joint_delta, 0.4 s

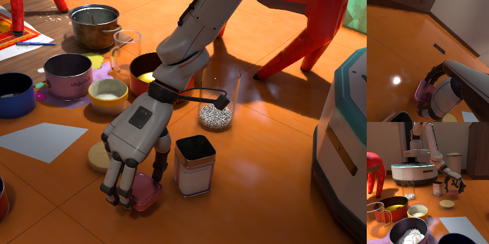R joints 14 74 79 -88 -36 57, 703 -30 60, 1 0 -100, 73 69 1, 75, tips 22 18 177, 34 114 178, 9 115 178, -14 61 79, -31 59 72. Torso joints 18. Camera 734 583 713, -14 -78 -61, -99 13 7

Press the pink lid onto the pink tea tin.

R497355647556549503485t502530495i499485498m500485497r500501500l501499501
